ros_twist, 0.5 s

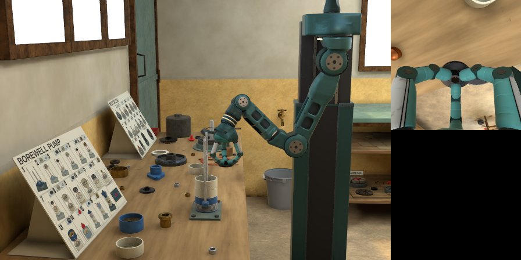R 133 -391 64, 0 -1 -100, -65 76 -1, 17, tips 0 -17 136, 13 8 136, -15 9 136. Base. Camera 1927 -273 565, -97 -13 -20, -13 99 -2

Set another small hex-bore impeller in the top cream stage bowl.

twist: {linear: {x: 0.153, y: -0.068, z: 0.156}, angular: {x: -0.01, y: 0.00, z: 0.22}}
gripper: {position: 0.002}
thumb: {thumb_x: 0.000, thumb_y: 0.000, thumb_z: 0.000}
index: {index_x: 0.002, index_y: -0.002, index_z: 0.000}
middle: {middle_x: -0.001, middle_y: -0.003, middle_z: 0.001}
cmd_vel: {linear: {x: 0.000, y: 0.000}, angular: {z: 0.000}}
